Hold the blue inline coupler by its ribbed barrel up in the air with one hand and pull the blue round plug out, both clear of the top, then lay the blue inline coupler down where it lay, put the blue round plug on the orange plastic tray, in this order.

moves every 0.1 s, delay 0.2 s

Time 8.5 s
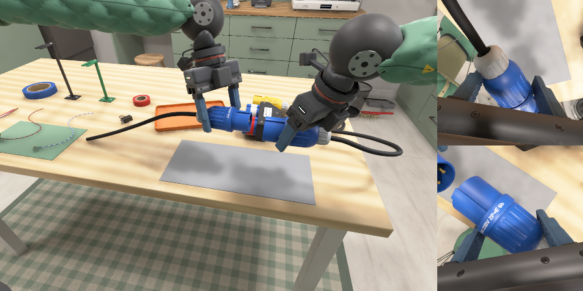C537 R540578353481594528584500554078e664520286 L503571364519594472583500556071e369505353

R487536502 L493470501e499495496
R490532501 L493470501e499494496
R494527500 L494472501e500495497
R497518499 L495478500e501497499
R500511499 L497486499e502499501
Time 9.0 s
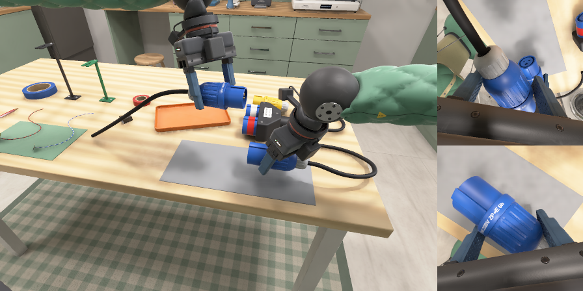C537 R534597355482594529584500554078e660529294 L499556365520594472583500556071e366502349

R501504499 L499492499e504498502
R501500499
hold
hold
hold
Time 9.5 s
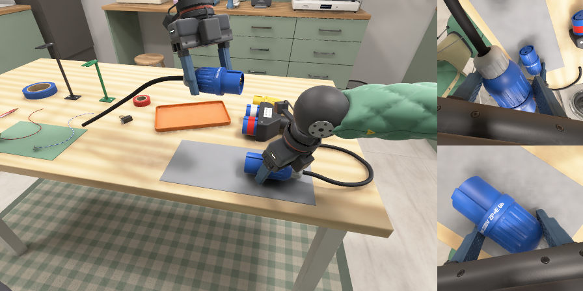C537 R533601355481594529584500554078e660531295 L498552366519594472583500556071e365502349

hold
hold
hold
hold
hold
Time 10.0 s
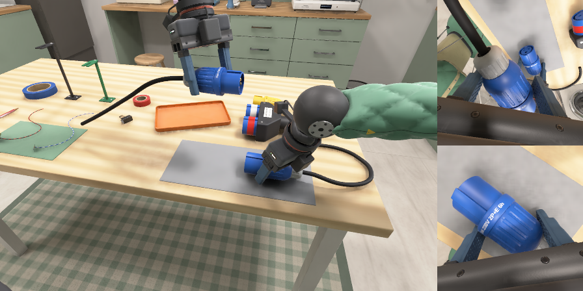C537 R533601355482594529584500554078e660531295 L498552366519594472583500556071e365502349

hold
hold
hold
hold
R500499499500500500525
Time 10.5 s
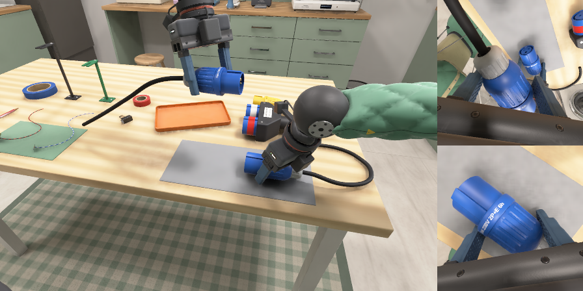C537 R533601355481594529584500554078e660531295 L498552366519594472583500556071e365502349

hold
hold
hold
L500498499
R502491497 L496498507
R504482494 L490498517500499501500
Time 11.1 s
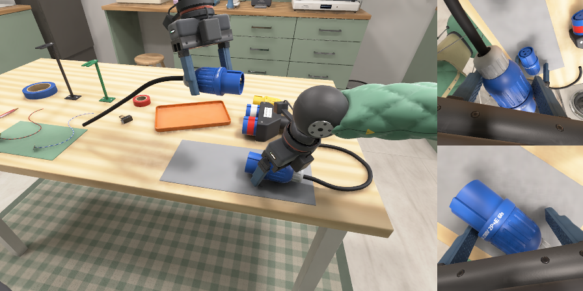C537 R533601355482594529584500554103e659531295 L498552366519594472583500556071e365502349

R506469490 L483498530500498501500
R507460487 L477498541e496510502
R509454485 L474498548501498500500e496510502
R509453485 L473498549501497500500e498509503
R509454485 L474500548501497501500e500508504
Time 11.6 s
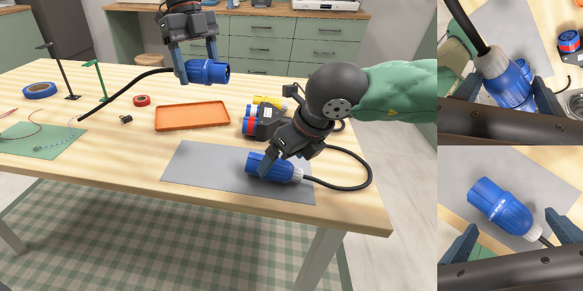C537 R536586350482594529584500554103e663523288 L488552383520594472581500559071e362506348

R509456486 L474501548501498501500e504507506
R509461487 L473503550500498501500e505506507
R506471490 L474505548500497501500e507506509
R503483494 L474509547501497501500e508506510
L475511546501498501500e509507511
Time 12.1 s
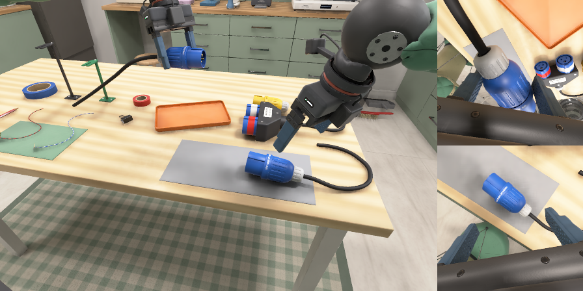C537 R540565344481594529584500554103e666513279 L475553409522594472578500562071e361510349

L479511538501498501500e510506511
R501499499 L485509529e510504510
L492504515
L497500505
hold
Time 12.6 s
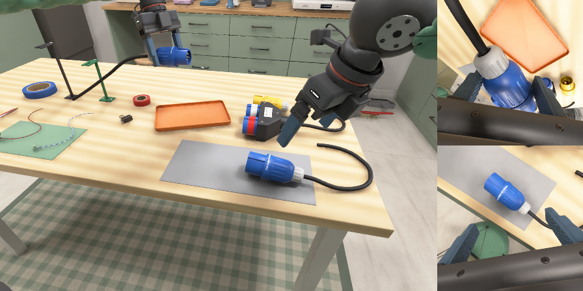C537 R541564344482594529584500554103e666512278 L465559427522594473576500564071e363513352

hold
hold
hold
hold
hold
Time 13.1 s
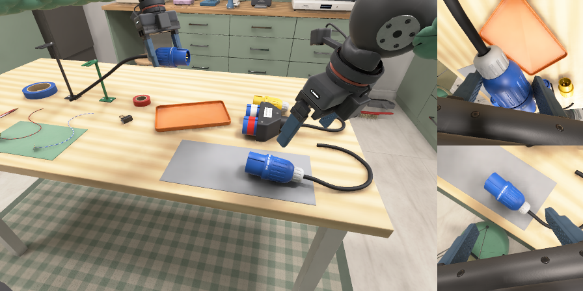C537 R541564344482594529584500554103e666512278 L465559427522594474576500565071e363513352

hold
hold
hold
hold
hold
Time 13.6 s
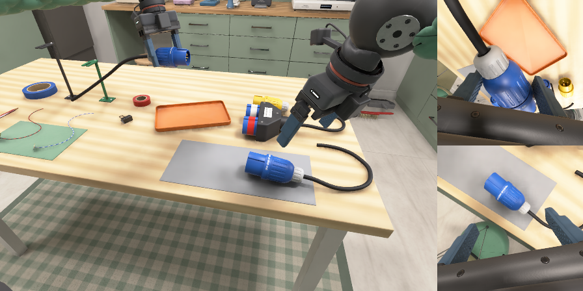C537 R541564344482594529584500554103e666512278 L465559427522594474576500564071e363513352

L504507498
L508518497
L513531497e510508511
L517539497e512509513
L518542496e513510514
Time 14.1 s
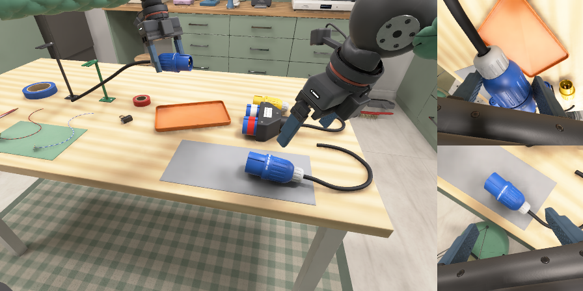C537 R541564344482594529584500554103e666512278 L468567427522594474576500565071e364515354

L517543496e512513514
L515544496e513512514
L513543496e513513514
L510537497e511513512
L508530498e511511511
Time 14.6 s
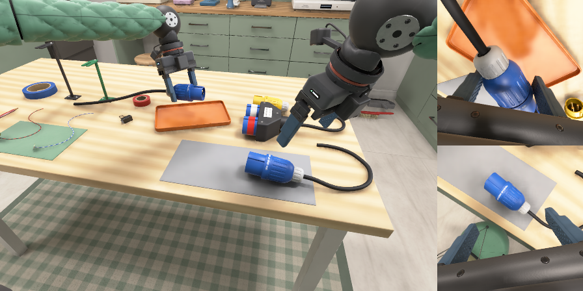C537 R540564344482594529584500554103e666512278 L476591425521594474577501564071e368520359

L505519498e508508508
L504511498e508505507
L502503498e506503505
Le506502505
hold
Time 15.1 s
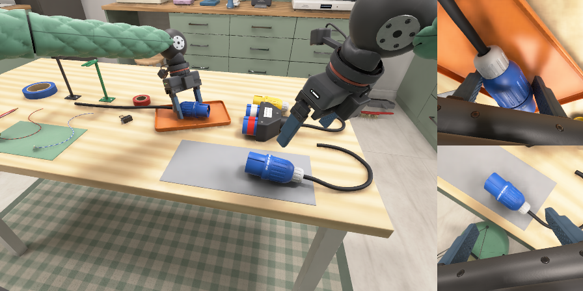C537 R540564344482594529584500554103e666512278 L478601425522594474576500565071e370523361

hold
L500500499500500500516
hold
hold
hold
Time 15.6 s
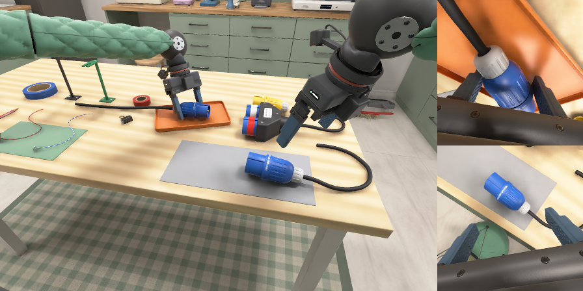C537 R540564344482594529584500554103e666512278 L478602425522594474576500565087e370524361

L500496499
L498488501
L496479504
L493467507e505492501
L491458510e506487500
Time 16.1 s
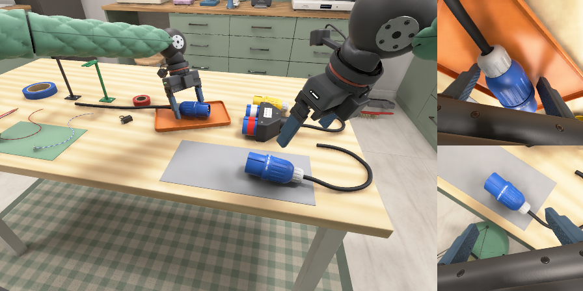C537 R540564344482594529584500554103e666512278 L477598426522594474576500565087e369523360

L490454511e506487500
L491455510e507488501
L492462508
L494472506
L497484503
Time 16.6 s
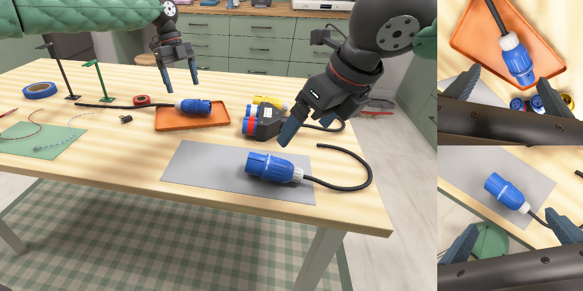C537 R540564344482594529584500554103e666512278 L473577432522594474576500565087e369516358

hold
hold
hold
hold
hold
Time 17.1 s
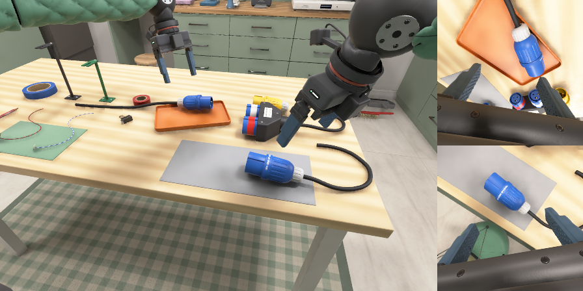C537 R540564344482594529584500554103e666512278 L472573433522594474576500565087e369515358

hold
hold
hold
hold
hold
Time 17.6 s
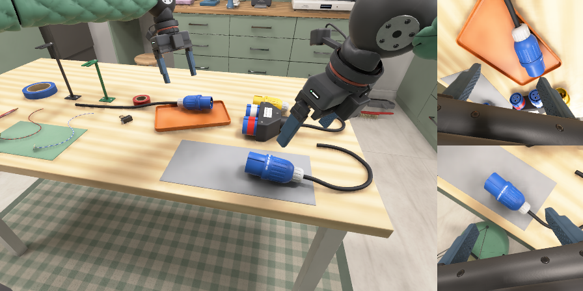C537 R540564344482594529584500554103e666512278 L472573433522594474576500565087e369515358

done
